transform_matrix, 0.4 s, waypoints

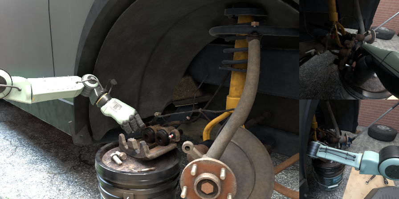R 726 -152 416, 49 -7 -87, -2 -100 6, 0, tips 21 47 128, 24 70 131, 8 54 76, -13 52 67. Camera -7 -1012 833, 66 71 -25, 73 -68 1
matrix: 0.869 -0.024 0.494 0.726 0.010 -0.998 -0.066 -0.152 0.494 0.062 -0.867 0.416; gripper: 0.000; thumb: 0.021 0.047 0.128; index: 0.024 0.070 0.131; middle: 0.008 0.054 0.076; ring: -0.013 0.052 0.067

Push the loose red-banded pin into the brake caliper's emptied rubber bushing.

matrix: 0.827 -0.029 0.562 0.734 0.022 -0.996 -0.084 -0.152 0.562 0.082 -0.823 0.417; thumb: 0.025 0.061 0.120; index: 0.027 0.055 0.121; middle: 0.008 0.053 0.077
